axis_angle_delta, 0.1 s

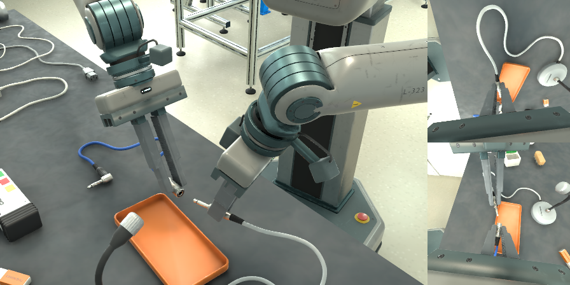R 695 93 91, 12 48 -87, 97 -25 0, 15. L 695 188 90, 3 -37 -93, 100 8 0, 11. Camera 1125 499 608, -64 -48 -60, -60 80 0

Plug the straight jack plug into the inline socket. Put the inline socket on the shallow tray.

right position: 3.4 2.2 0.8; rotation: 0.05 -0.07 1.00 10.3; gripper: 0.0
left position: 3.5 1.8 0.9; rotation: 0.06 -0.08 -1.00 4.2; gripper: 0.0
